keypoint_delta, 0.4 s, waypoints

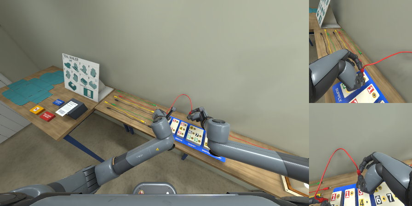R 207 499 356, -55 69 47, 75 15 64, 0, tips 17 34 108, 25 55 109, 6 45 63, -14 43 56. L 73 530 375, 58 70 41, 70 -18 -69, 0, tips 18 -34 109, 25 -54 109, 6 -45 63, -14 -43 56. Base. Head 0 48. Camera 625, 0 74 67, 100 0 0

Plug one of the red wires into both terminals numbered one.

R500501500500499500500499500t503514493i499488492m500500500r500500500 L503517500503499496497501502t504487494i499514490m500500500r500500500
